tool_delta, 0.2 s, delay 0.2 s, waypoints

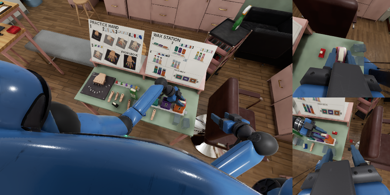R 371 601 200, -5 74 67, 100 0 7, 60. L 239 758 349, 69 69 -21, -30 0 -95, 33. Base. Camera 902, 0 89 45, 100 0 0

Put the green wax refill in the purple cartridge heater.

R500500500500500500500 L495500469508499492543 B500500500
